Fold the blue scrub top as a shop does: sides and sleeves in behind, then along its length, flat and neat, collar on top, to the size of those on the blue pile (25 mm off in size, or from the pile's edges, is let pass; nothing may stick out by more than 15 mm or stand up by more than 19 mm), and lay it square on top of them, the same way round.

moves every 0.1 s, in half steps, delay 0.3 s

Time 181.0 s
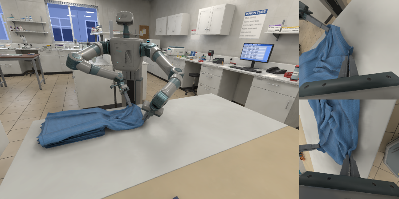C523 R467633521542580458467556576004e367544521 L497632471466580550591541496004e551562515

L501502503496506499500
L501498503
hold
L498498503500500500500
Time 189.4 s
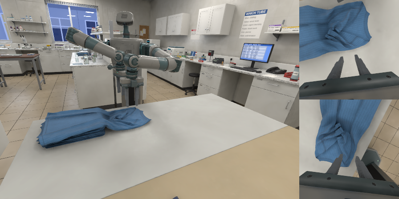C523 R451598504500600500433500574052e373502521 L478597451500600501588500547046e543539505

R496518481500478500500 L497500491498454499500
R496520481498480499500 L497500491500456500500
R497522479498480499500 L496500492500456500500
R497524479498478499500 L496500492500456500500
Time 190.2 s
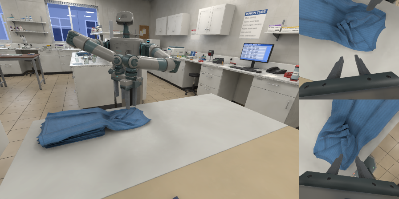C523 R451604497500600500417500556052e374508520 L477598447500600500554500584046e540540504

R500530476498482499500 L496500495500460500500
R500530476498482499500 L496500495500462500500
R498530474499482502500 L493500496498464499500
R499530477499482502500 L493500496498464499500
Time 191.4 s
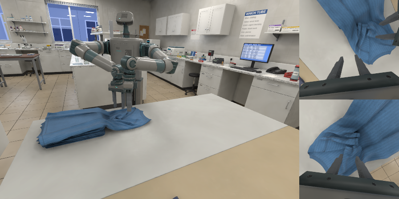C523 R451619485500600500404500529052e378522518 L476599443500600500494500600046e536542503

R498506496
hold
hold
hold
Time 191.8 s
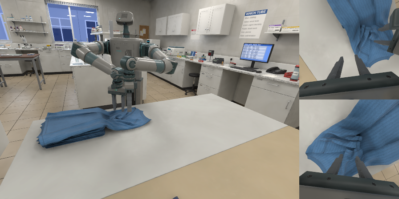C523 R451623482500600500403500524052e379524518 L475600443500600500483500598046e535542503

R499504502499498502497
R500512500
R503522499
R504530498498500499500
R506536499
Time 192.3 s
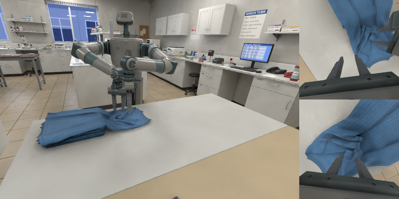C523 R451623482500600500403500524049e380525518 L475600443500600500482500598046e535542503

R504540501
R502540501
R500538500
R499534502
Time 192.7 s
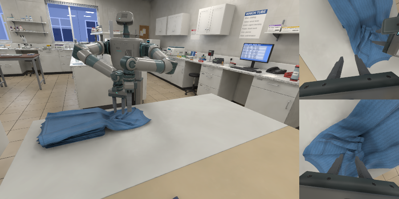C523 R451628481500600500403500523049e382529518 L475600443500600500482500598046e535542503

R498528503
R498516503
hold
hold
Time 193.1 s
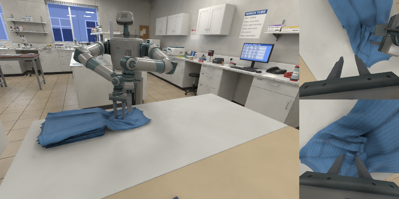C523 R452635481500600500403500523049e383533518 L475600443500600500482500598046e535542503

hold
R499498502500500500497
hold
hold
R499498502500500500497
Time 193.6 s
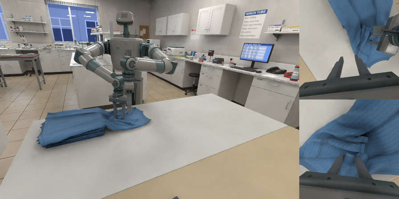C523 R452637481500600499403500523049e383534518 L475600443500600500482500598046e535542503

hold
R498498503500500500497
hold
R498498503500500500497
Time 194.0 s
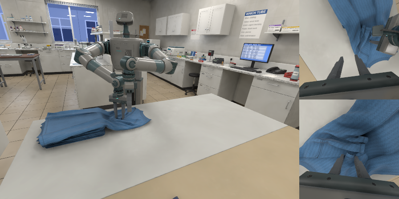C523 R452637481500600500403500523043e383534518 L475600443500600500482500598046e535542503

hold
R499498502498500499497
hold
R499498502500500500497
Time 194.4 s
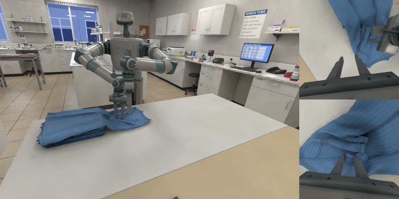C523 R452637481500600500403500523037e383534518 L475600443500600500482500598046e535542503

R499496502500500500500
R499496502500500500497
R499498504
R498498503500500500497
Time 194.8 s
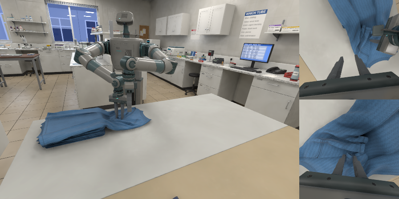C523 R452637481500600499403500523031e383534518 L475600443500600500482500598046e535542503

hold
R498498503500500500497
hold
R499498502500500500497
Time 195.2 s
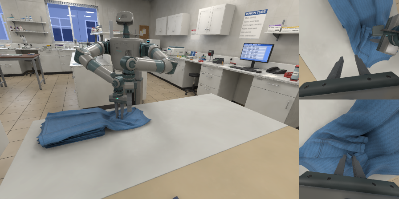C523 R452637481500600500403500523025e383534518 L475600443500600500482500598046e535542503

R499498502
R499498502500500500497
hold
R498498503498500499497
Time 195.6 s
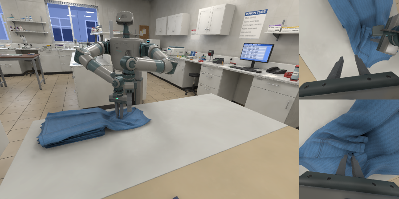C523 R452637481500600500403500523019e383534518 L475600443500600500482500598046e535542503

hold
R498498503500500500497
R499498502500500500500
R499498502500500500497
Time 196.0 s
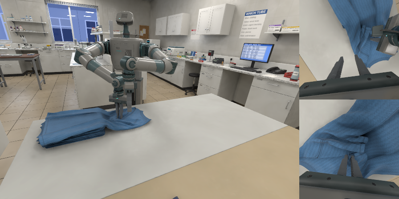C523 R452637481500600500403500523013e383534518 L475600443500600500482500598046e535542503

hold
hold
hold
hold
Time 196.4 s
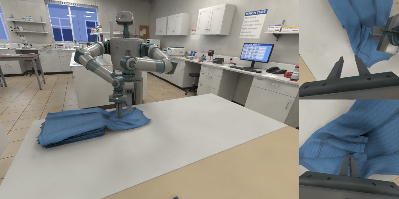C523 R452637481500600500403500523006e383534518 L475600443500600500482500598046e535542503

R499494502
R501490503498498499500
R499486504
R499484504 L498498503
R498484506497500498500
R498482506
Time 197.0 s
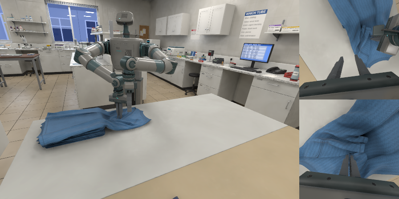C523 R452636481500600499403500523006e383534518 L475600443500600500482500598046e535542503

R497480508496498499500 L495498504
R497480508
R498478511497498498500e497482498 L495498504
R497478512497498498500 L495498504
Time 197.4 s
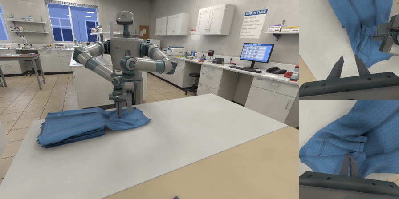C523 R452633482501600497403501523006e381531518 L475600443500600500482500598046e535542503

R497476512497498498500 L494498505
R495474514497498498500 L494498505500502500500
R495474514497498498500 L493498507
R495472514497498498500 L493500507
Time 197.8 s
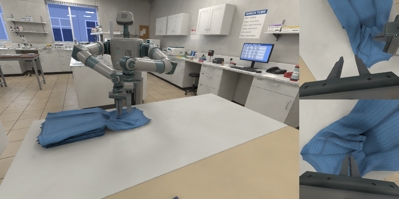C523 R452630483502600495402503521006e379527518 L474600443500600500482500598046e535542502

R496470517495498497500 L491500506500502500500
R494468520492498497500 L491500506500504500500
R491464523489496495500 L488500507498506499500
R489460527487496494500 L486500510498508499500
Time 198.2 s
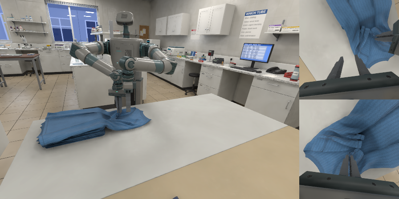C523 R451626485503600493402504520006e377524518 L473600444500600500483500599046e535543502

R489458531487496494500 L483502510500508500500
R488456535487498494500 L480504511500508500500
R489456538487498494500 L479504510500508500500
R487458540487498494500 L478506511500508500500
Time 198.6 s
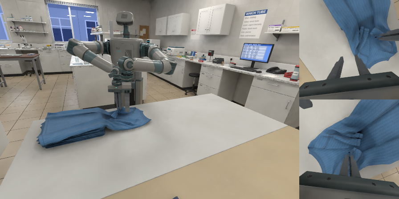C523 R450620489506599487402508518006e371518519 L471601445500600500487500599046e534543502

R485460540487496494500 L477506513500510500500
R485462540487496494500 L475506515500510500500
R486466539487496494500 L475506515500510500500
R487472540487496494500 L474506516500508500500
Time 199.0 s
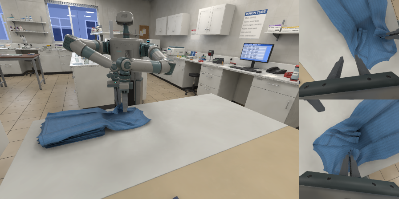C523 R448613495510597479402513516006e365512521 L468602446500600500492500600046e532544502

R487478537487498494500 L473508518500510500500
R487484537488498497500 L472508520500510500500
R487486537488498497500 L470510523500512500500
R487488537488498497500 L467512524499512502500
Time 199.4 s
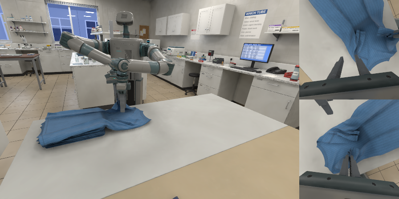C523 R446609500513595473402517513006e361509522 L465603448500600500497500600046e531544502

R487488537489498495500e479500505 L465516527499514502500
R489490538489498495500e478502504 L464516529500514500500
R487492537489498495500e485506504 L464518531500512500500
R489492534489498495500 L464518531500512500500
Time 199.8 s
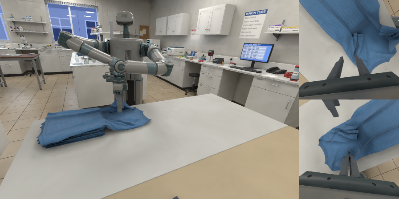C523 R444607506516593466403520510006e357508523 L459606452500600500504500600046e528546501

R490492529489498495500 L466518532500512500500
R492494526489498495500 L467518531500512500500
R494496520489498495500 L471518529500512500500
R495496514491498496500 L474516528500512500500
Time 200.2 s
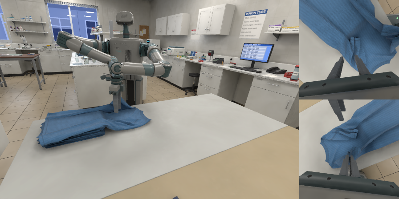C523 R442606511519590460403524508006e355509524 L454609457500600500511500599046e526548501

R496496509492500497500 L476516528500510500500
R497498508496500499500 L480516525500508500500
L481518524500506500500
L483516522500506500500
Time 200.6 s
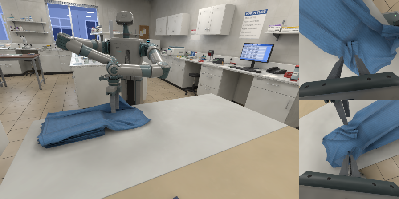C523 R442605514521587456404526505006e353511524 L449612461500600500518500598046e524550501

R499498504 L484516520500506500500
L484516520500506500500
L485516519500506500500
R498498503 L487514520500506500500
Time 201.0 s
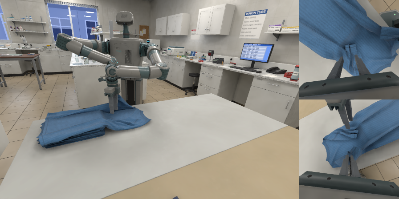C523 R441605514521587455404526505006e353512524 L446615464500600500522500598046e523552502

L488514518
L489514517500504500500
L489514517500504500500
L490512515500506500500
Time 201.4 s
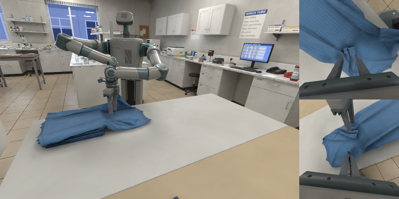C523 R441605514521587455404526505006e353512524 L444618467500600500525500597046e522554502

L493510514
L495508511500504500500
L496506509
hold
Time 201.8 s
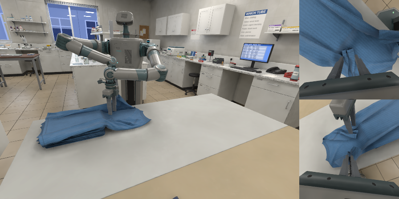C523 R441605514521587455404526505006e353512524 L442620469500600500527500596046e521555502

hold
hold
L502506504500500500497
L503514507
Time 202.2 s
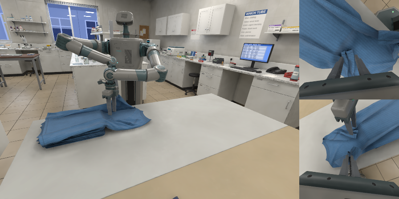C523 R441605514521587455404526505006e353512524 L442621470500600500528500596046e520556502

L506526509
L506534509
L506542509
L504544508
L502546504
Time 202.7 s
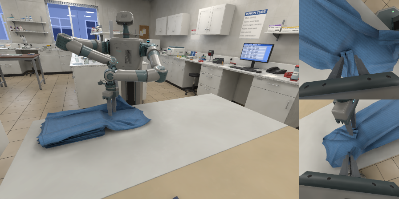C523 R441605514521587455404526505006e353512524 L443624471500600500528500596043e521558503

L501544503
L500538500
L499528497
L498518499
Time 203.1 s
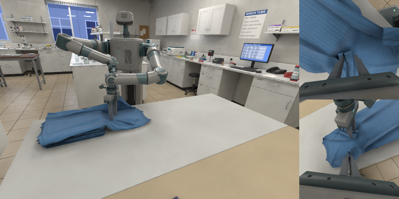C523 R441605514521587455404526505006e353512524 L443632471500600500528500596043e521562504

hold
L499502502
hold
hold
